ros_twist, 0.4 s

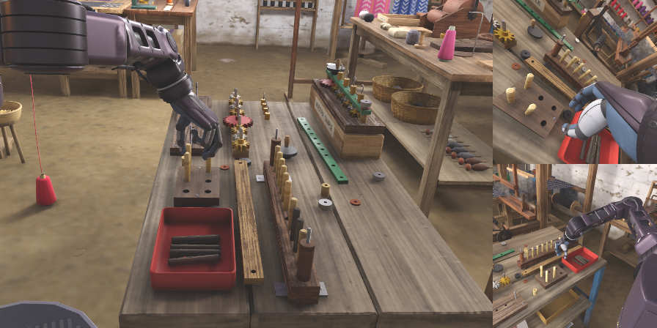R 453 -249 124, -16 6 -99, 92 -35 -17, 30, tips 12 18 104, 20 60 105, 6 61 105, -8 33 55, -18 33 50. Base. Camera 218 -1013 482, 37 82 -43, 92 -39 5

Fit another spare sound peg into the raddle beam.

twist: {linear: {x: 0.002, y: 0.123, z: -0.028}, angular: {x: -0.11, y: -0.30, z: 0.05}}
gripper: {position: 0.030}
thumb: {thumb_x: 0.000, thumb_y: 0.000, thumb_z: 0.000}
index: {index_x: 0.000, index_y: 0.000, index_z: 0.000}
middle: {middle_x: 0.000, middle_y: 0.000, middle_z: 0.000}
ring: {ring_x: 0.000, ring_y: 0.000, ring_z: 0.000}
little: {little_x: 0.000, little_y: 0.000, little_z: 0.000}
cmd_vel: {linear: {x: 0.000, y: 0.000}, angular: {z: 0.000}}
